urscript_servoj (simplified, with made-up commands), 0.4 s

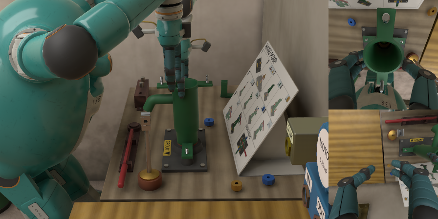R joints 111 90 -59 122 117 -102 -28, 380 -261 336, 1 1 -100, 0 100 1, 36, tips 0 -27 145, 12 26 146, -12 26 146. L joints 113 37 -71 108 -82 94 6, 392 -17 215, 0 3 -100, 1 -100 -3, 67, tips 0 43 145, 12 -43 147, -12 -38 147. Torso joints 425. Base. Camera 437 -1281 757, -7 90 -44, 100 6 -4
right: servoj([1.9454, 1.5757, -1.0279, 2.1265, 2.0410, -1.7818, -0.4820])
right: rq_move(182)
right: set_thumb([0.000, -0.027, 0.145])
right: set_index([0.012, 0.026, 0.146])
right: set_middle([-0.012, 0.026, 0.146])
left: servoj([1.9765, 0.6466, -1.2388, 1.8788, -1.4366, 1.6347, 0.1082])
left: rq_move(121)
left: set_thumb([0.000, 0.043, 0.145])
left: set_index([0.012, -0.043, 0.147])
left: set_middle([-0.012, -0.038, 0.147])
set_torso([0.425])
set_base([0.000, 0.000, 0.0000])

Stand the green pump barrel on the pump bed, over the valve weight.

right: rq_move(181)
right: set_index([0.012, 0.027, 0.146])
right: set_middle([-0.012, 0.027, 0.146])
left: servoj([1.9723, 0.6451, -1.2414, 1.8691, -1.4421, 1.6329, 0.0979])
left: rq_move(151)
left: set_thumb([0.000, 0.010, 0.137])
left: set_index([0.012, -0.015, 0.141])
left: set_middle([-0.012, -0.012, 0.140])
